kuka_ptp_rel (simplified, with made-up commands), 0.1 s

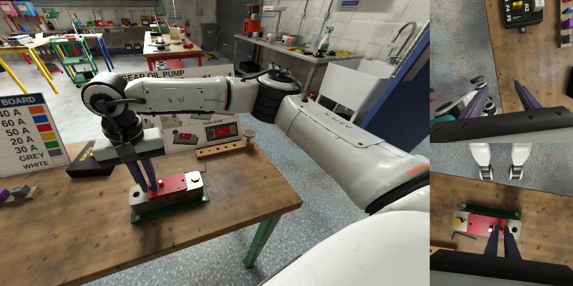R joints 93 12 -86 86 -88 95 -97, 457 -3 87, 0 0 -100, 16 99 0, 14. L joints 112 65 -101 117 -78 94 -49, 390 293 121, 0 0 -100, 98 -18 0, 74. Torso joints 330. Base. Camera 145 -40 458, 67 -36 -65, -47 -88 0

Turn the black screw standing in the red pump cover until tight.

R: PTP_REL {A1 -0.13, A2 0.00, A3 0.17, A4 -0.02, A5 -0.11, A6 0.11, A7 -11.95}
